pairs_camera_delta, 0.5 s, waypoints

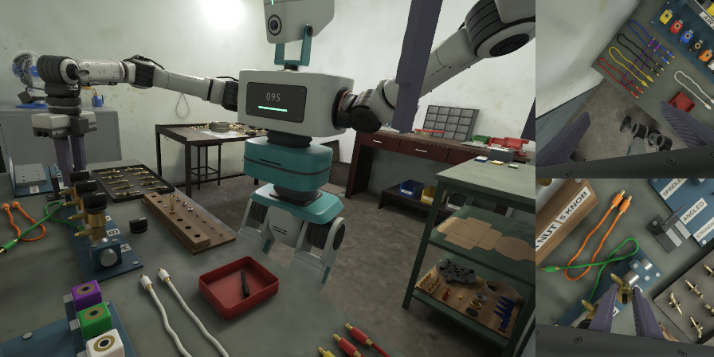R -487 3 695, -8 94 32, 17 -30 94, 27. L 205 -55 275, -8 95 32, -100 -7 -2, 128. Base. Camera 1195, 8 -94 -32

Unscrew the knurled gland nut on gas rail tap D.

R: position x=+0 y=-1 z=+0 rotation rx=+4.7 ry=-56.4 rz=-19.2 grip=-27 | L: position x=+0 y=+0 z=+0
